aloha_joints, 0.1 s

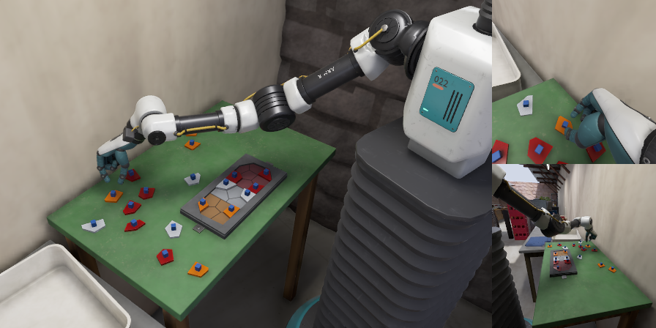R joints 34 33 53 21 -52 35, 573 -564 927, 19 19 -96, 69 -72 -1, 11, tips 15 28 125, 15 65 126, 7 44 74, -10 40 66, -21 39 59. Torso joints 448. Base. Camera 825 344 1726, -47 -61 -64, -81 59 3
[0.591, 0.575, 0.925, 0.360, -0.913, 0.605, 0.12, 0.015, 0.028, 0.125, 0.015, 0.065, 0.126, 0.007, 0.044, 0.074, -0.010, 0.040, 0.066, -0.021, 0.039, 0.059, 0.448, 0.000, 0.000, 0.000]

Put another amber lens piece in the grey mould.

[0.665, 0.557, 0.785, 0.381, -0.837, 0.524, 0.11, 0.015, 0.028, 0.124, 0.015, 0.066, 0.126, 0.007, 0.044, 0.074, -0.010, 0.041, 0.065, -0.021, 0.039, 0.059, 0.448, 0.000, 0.000, 0.000]
